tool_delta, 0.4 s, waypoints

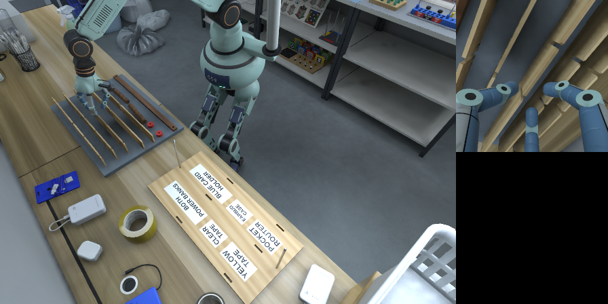R -515 708 791, -12 98 -12, -69 -17 -70, 37, tips 0 -28 146, 22 13 146, -22 13 146. Base. Camera 810, 0 78 63, 100 0 0

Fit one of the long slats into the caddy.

R499503503499500504501t500502500i502501501m498501501
